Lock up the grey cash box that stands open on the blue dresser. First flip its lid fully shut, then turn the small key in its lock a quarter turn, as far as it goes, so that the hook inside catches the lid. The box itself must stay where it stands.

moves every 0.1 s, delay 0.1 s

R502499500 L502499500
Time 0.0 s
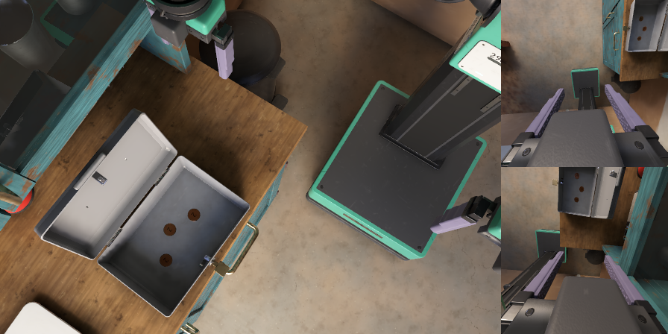C577 R486661327500600500417500555080e529613387 L564645262500600500417500555080e637599260

R499502499500499503500
R494508496500497507495
R488516492500495512500
R482523487501494518474
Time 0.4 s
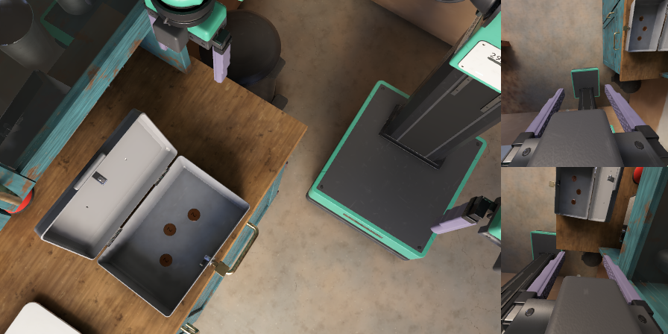C577 R484664326493600500415494553075e529613388 L564645262500600500417500555080e637599260

R477529482503493524500
R473533476505492530487
R474534473507493533500
R477531471508494533500
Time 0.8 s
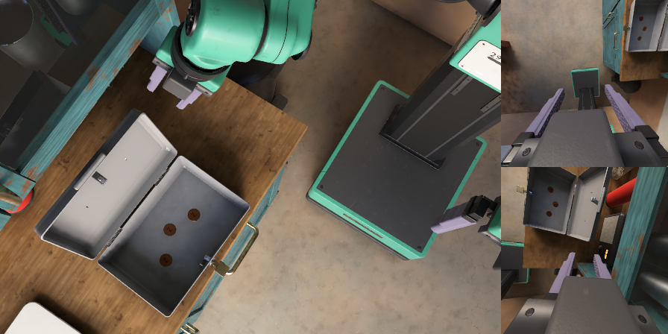C577 R473677318457590505419459542036e527612385 L564644262500600500417500555080e637599260

R480529472507494534500
R482526474507494534500
R486522476506494533500
R489518480505493530500e483524445
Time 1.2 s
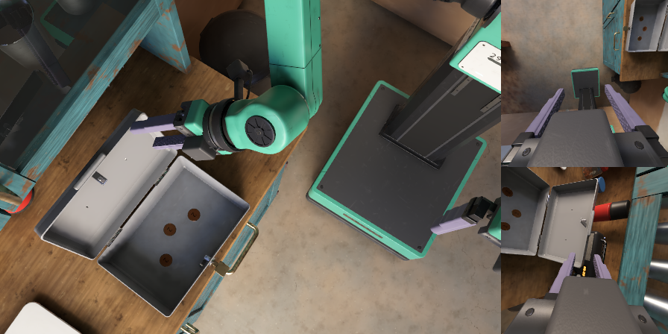C577 R463690306419558511447420528036e519611364 L564645262500600500417500555080e637599261

R493514484505493525500e485532461
R496508490503495518500e489530477
R498504495502497511500e493521488
R500501498501498505500e496511495 L502499502
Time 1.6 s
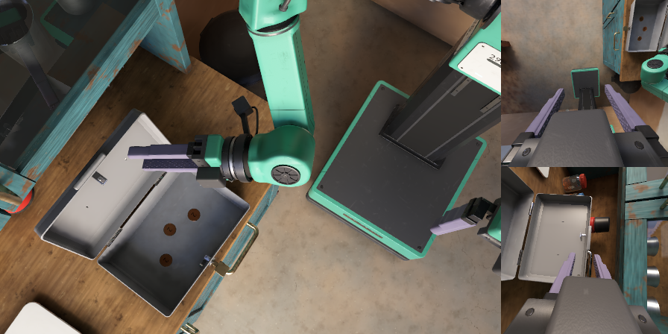C577 R460695300404528507474405519036e513622346 L564645261500600500417500555080e637599261

R501499500500499502500
hold
R502499500
hold
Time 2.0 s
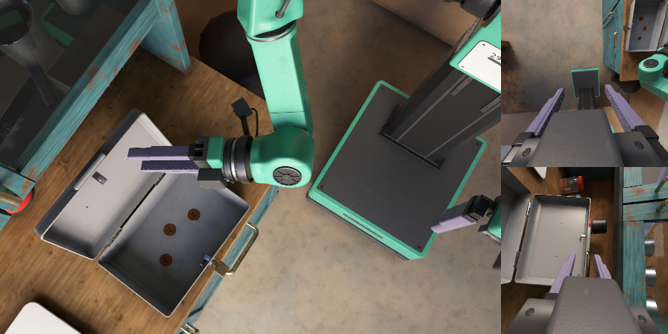C577 R460695300403525506476404518036e512625345 L564645262500600500417500555080e637599261

Re497506506
Re495511510
R501499502499499500500e495511513
R502498504497497498500e496507520
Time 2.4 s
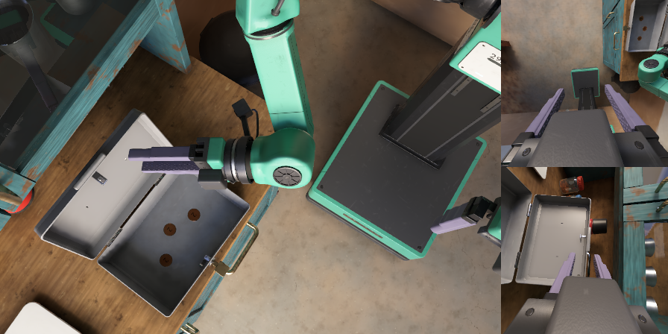C577 R460696300403525506476405518036e511627347 L564645262500600500417500555080e637599261

R503498507494494497500e498502528
R503497510491492495500
R503497511490490494500
R502498510490490495500
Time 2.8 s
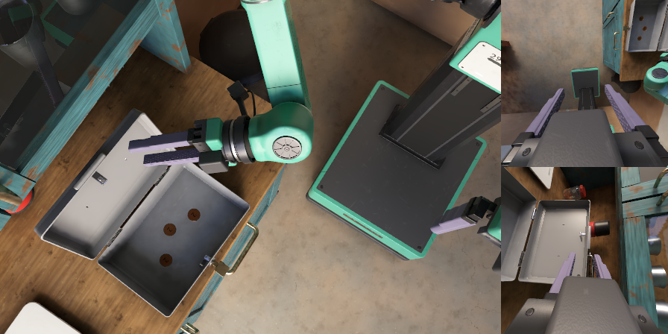C577 R460695303405531494468409525036e510629360 L564645262500600500417500555080e637599261

R501499508491491496500
R500501506494493497500e509509530
R495504507501498502500e503518516
R492507506506502506500e499537510
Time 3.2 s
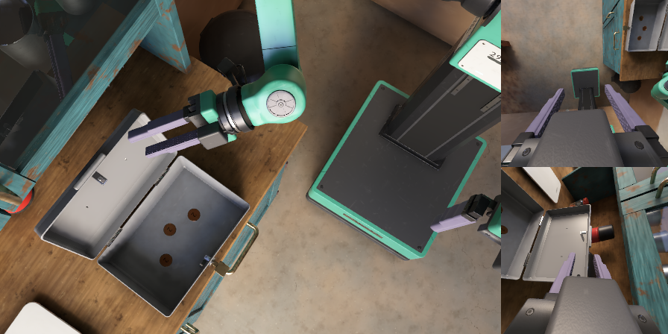C577 R460696306409535479460413530036e514633379 L564645262500600500417500555080e637599260

R490507507508504508500e505565518
R489505511508505509500e517580520
R492504511507505508500e519565510
R496505508506504506500
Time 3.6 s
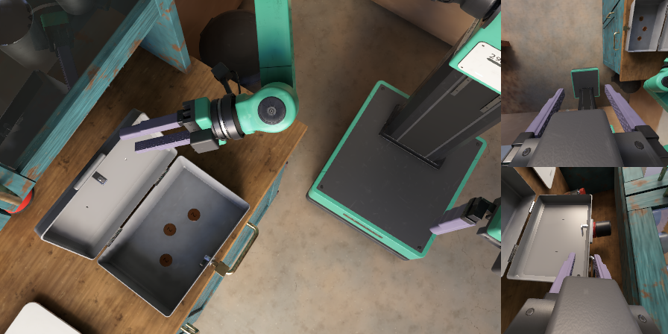C577 R455699310404527489471407521036e517658385 L564645262500600500417500555080e637599261

R499506503503502504500
R500507500
R504504497
R510499495500500500500
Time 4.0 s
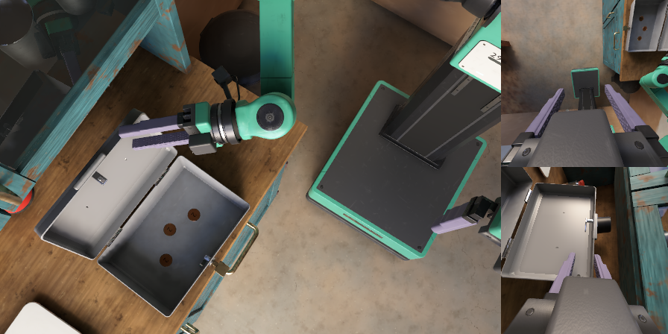C577 R454702311403523493476405518036e521669385 L564645262500600500417500555080e637599260

R518497489
R526496484
R531498480500499500500
R532501479
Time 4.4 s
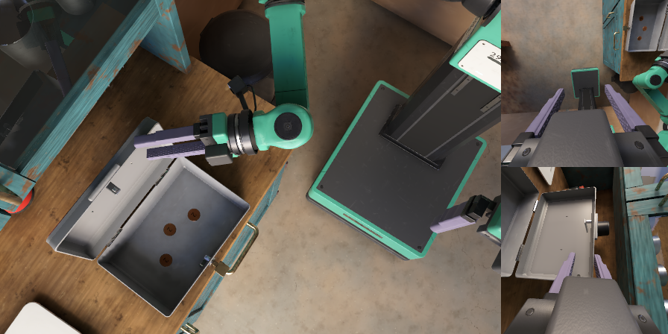C577 R462700305403522493477404518036e522675382 L564645262500600500417500555080e637599260

R531504479501500500500
R530508479
R530511479
R529513480
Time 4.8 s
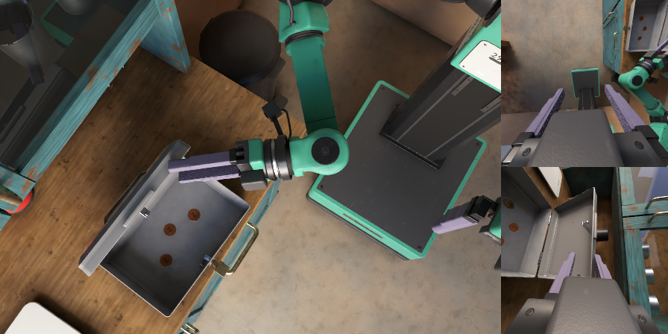C577 R475702295402521493478404517036e527687373 L565645262500600500417500555080e637599260

R527515481500499500500
R526517481
R525521484
R521525487500500500500e511511484
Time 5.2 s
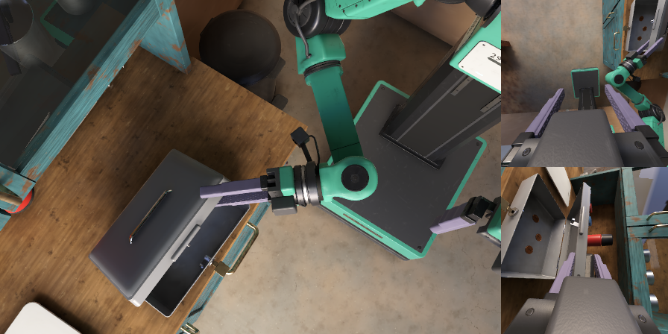C577 R486710286402521493478404516036e533696363 L564645262500600500417500555080e637599261

R516528490e509508487
R512526493
R509525495500500500500
R507524497
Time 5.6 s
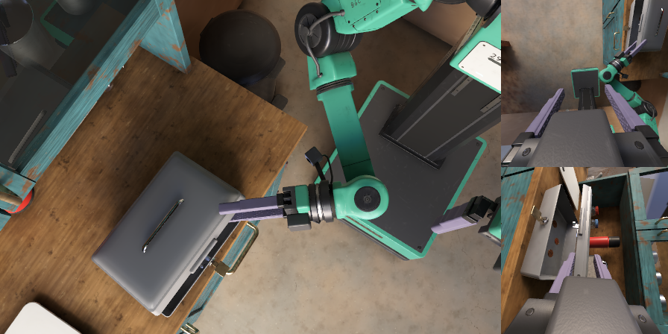C577 R492722282402520493479404516036e538700358 L564645262500600500417500555080e637599261

R505520499
R503516500500499500500
R506508498
R511500496501500500500
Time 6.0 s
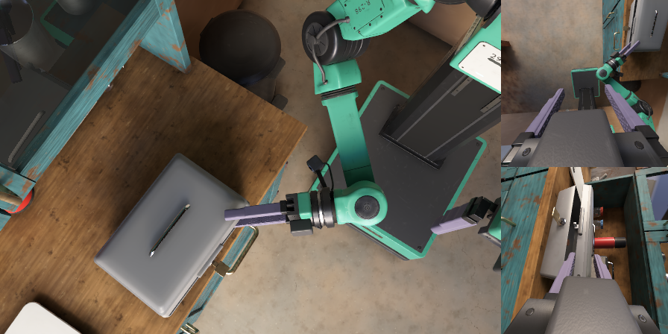C577 R494730281402520492479403516036e541702355 L564645262500600500417500555080e637599261

R516495493503499499500
R517494491506498496500
R516495490510497493500
R512497492513497491500
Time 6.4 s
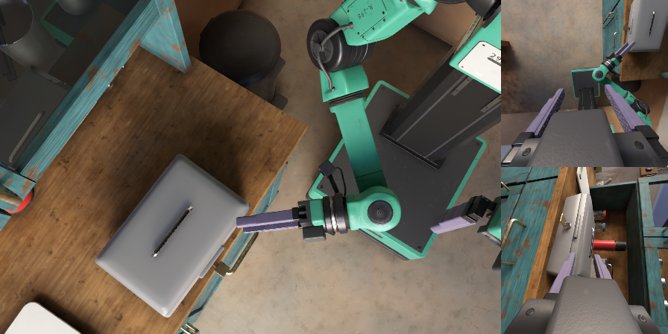C577 R500729277403525492475404509036e543703353 L564645262500600500417500555080e637599261

R508498492514496490500
R506499492514495490500
R505500492515495490500
R504500491515496490500
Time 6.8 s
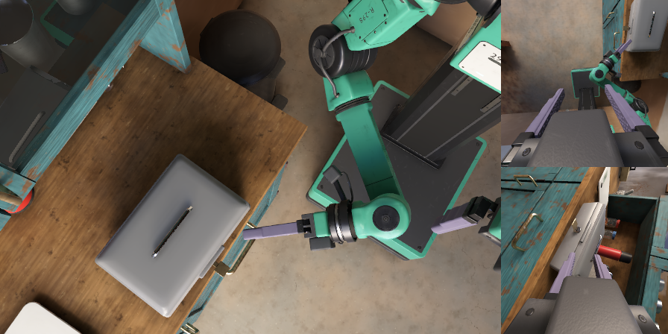C577 R503729274409541493461409487036e544703350 L564645262500600500417500555080e637599261

R502501491514496490500
R500502491514496490500e496495484
R499503490515495490500
R498503489515495490500
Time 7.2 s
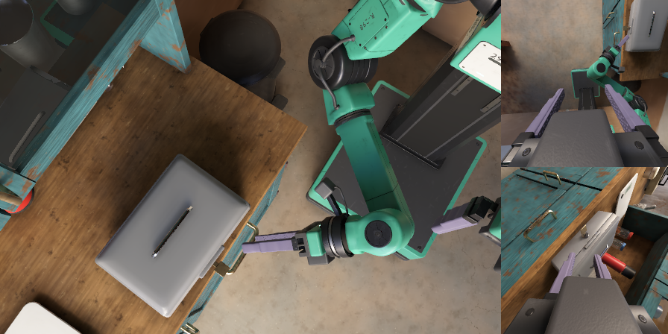C577 R503730269417555498449422465036e543702343 L564645262500600500417500555080e637599261

R497503489514496490500
R497504489514496490500
R496505490514495489500
R494505490514495490500
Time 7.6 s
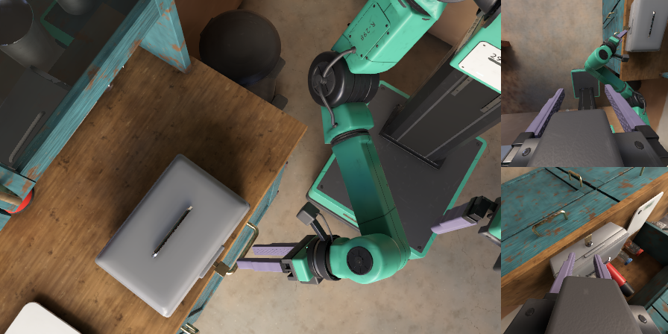C577 R501732264426567507441441446036e542699334 L564645262500600500417500555080e637599261

R494505490514496490500
R494505491514496490500
R493505493514495490500
R493505494514495490500
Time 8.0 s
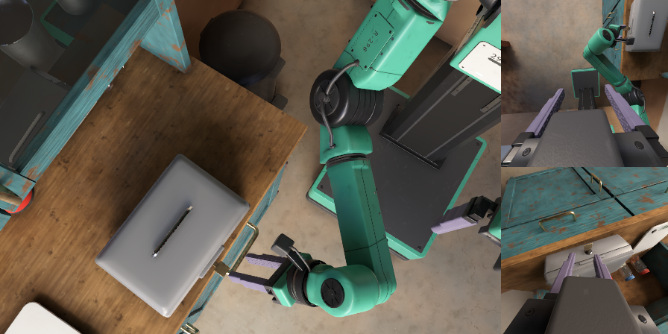C577 R498735260437576518437464431036e542693324 L564645262500600500417500555080e637599261

R493506495514495490500
R494506496514495490500
R495504499512496491500
R497503501510497493500
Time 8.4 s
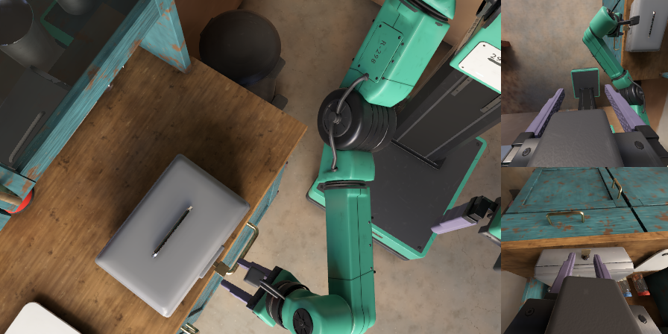C577 R495738258448579531439490422036e544684312 L564645262500600500417500555080e637599261

R498501502506498495500
R499499502502499498500
hold
hold
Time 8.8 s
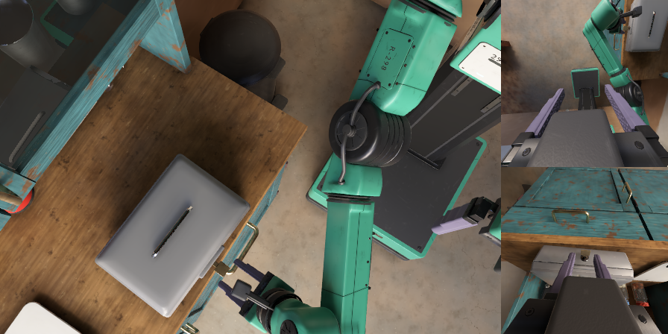C577 R494739258452580536440500420036e546678305 L564645262500600500417500555080e637599261

R501499502
hold
hold
R502498503
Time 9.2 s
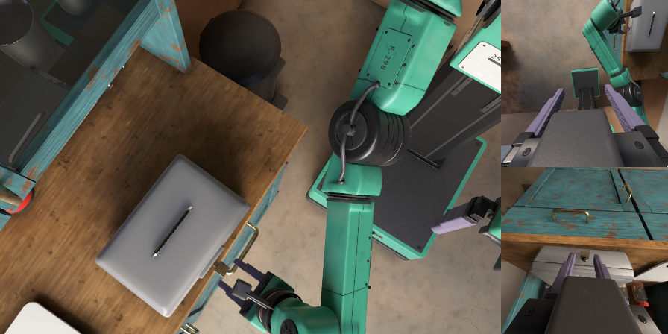C577 R494739258452580536440500420036e546678305 L564645262500600500417500555080e637599261

R502497504
hold
hold
hold
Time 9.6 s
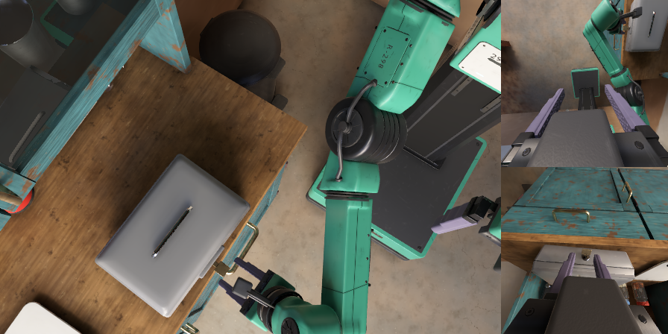C577 R494738258452580536440500420036e546679307 L564645262500600500417500555080e637599261

R499504502
R495508503
R493510504
R493511505500500500500
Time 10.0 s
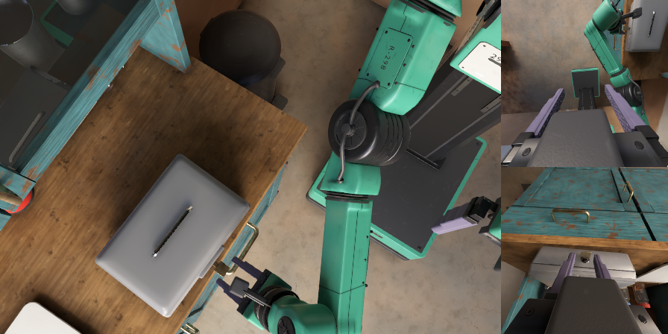C577 R492741259452580536440500420036e546678306 L564645262500600500417500555080e637599261

R494511505
R495508505
hold
R500500503
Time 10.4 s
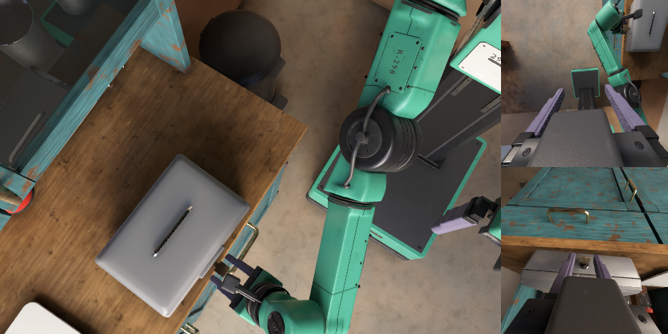C577 R489745260452580536440500420036e550675302 L564645262500600500417500555080e637599261

hold
R501498502500500500464
R501498502
hold
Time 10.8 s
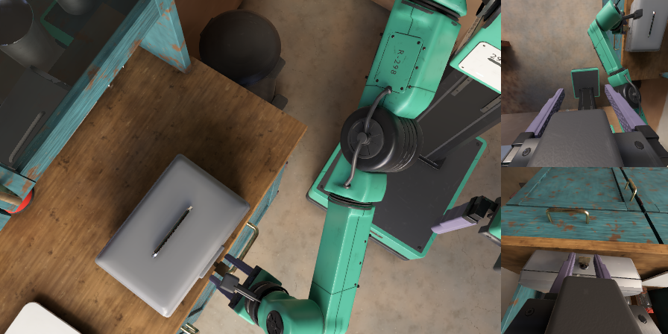C577 R489746260452580536440500420036e550675302 L564645262500600500417500555080e637599261

hold
hold
hold
R504501501499500501500e494509509
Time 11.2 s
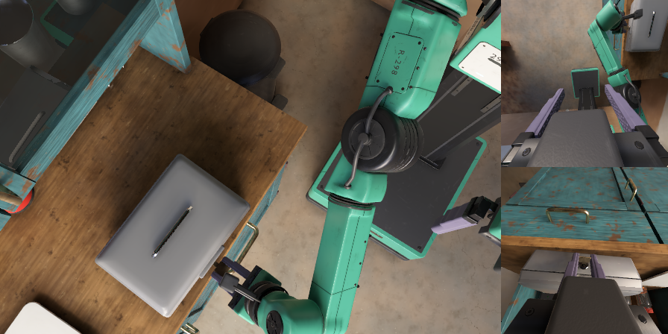C577 R489746260452580536440500420022e550675302 L564645262500600500417500555080e637599261

R503500501495500504500e487524520
R502499501491500506500
R500499502488500508500
R500499501486500509500
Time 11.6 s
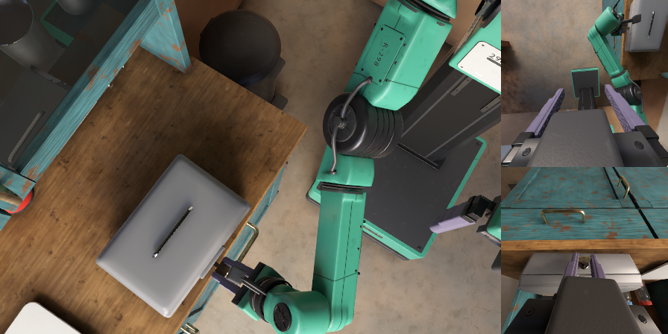C577 R489746260446579530440489421022e546683310 L564645262500600500417500555080e637599261

R500499501485500511500
R500498501485500511500
R501498501485500511500
R501498501485500511500
